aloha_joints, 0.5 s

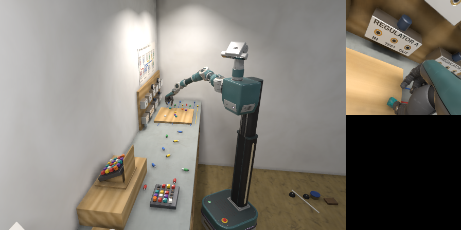R joints 79 106 -118 57 127 -24 -16, 202 -815 71, 0 1 -100, 65 -76 -1, 17, tips 15 25 124, 15 69 126, 7 43 75, -10 40 66, -21 39 60. Torso joints 776. Base. Camera 1050 1203 866, -37 -84 -39, -91 40 0
[1.385, 1.852, -2.066, 0.999, 2.221, -0.425, -0.282, 0.17, 0.015, 0.025, 0.124, 0.015, 0.069, 0.126, 0.007, 0.043, 0.075, -0.010, 0.040, 0.066, -0.021, 0.039, 0.060, 0.776, 0.000, 0.000, 0.000]

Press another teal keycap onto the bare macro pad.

[1.459, 1.814, -2.254, 0.977, 2.318, -0.331, -0.279, 0.17, 0.015, 0.025, 0.124, 0.015, 0.069, 0.125, 0.006, 0.043, 0.075, -0.010, 0.040, 0.066, -0.021, 0.039, 0.060, 0.776, 0.000, 0.000, 0.000]
